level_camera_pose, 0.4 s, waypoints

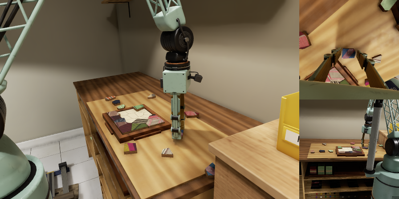R 87 388 736, 0 100 0, -31 0 -95, 70. Base. Camera 1230, -2 33 94, 100 7 0
R522597434500600500469500405070 B500500500

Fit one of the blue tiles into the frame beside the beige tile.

R522598434500600500470500405030 B500499500
